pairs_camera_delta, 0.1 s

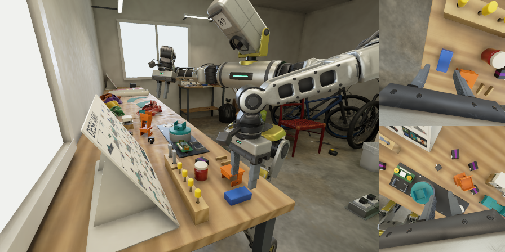R -138 -151 871, -14 98 13, -91 -17 38, 29. L 143 135 464, 2 95 32, -42 -28 86, 57. Base. Camera 352, -1 -95 -32

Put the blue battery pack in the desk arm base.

R: position x=-33 y=-30 z=+42 rotation rx=+2.5 ry=+10.3 rz=+0.8 | L: position x=-5 y=+20 z=+8 rotation rx=+0.0 ry=+2.0 rz=+1.2 | base forward=+0 left=+0 turn_left=+0.0
